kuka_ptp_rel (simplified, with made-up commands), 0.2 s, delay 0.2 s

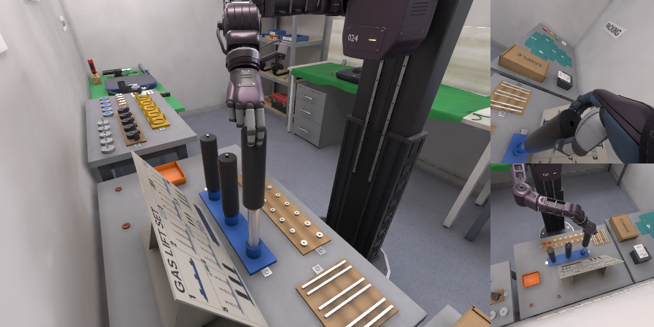R joints 89 9 -97 72 91 -46 1, 558 127 350, 0 0 -100, 46 89 0, 43, tips 13 10 104, 21 65 105, 5 65 106, -9 36 47, -18 35 42. Torso joints 826. Base. Camera 784 490 561, -42 -73 -54, -86 51 -2

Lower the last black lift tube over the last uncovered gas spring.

PTP_REL {A1 -1.54, A2 -0.59, A3 -1.41, A4 -1.56, A5 0.01, A6 2.02, A7 -1.02}
GRIP(28.0)
SET_torso({t1 -9.9})
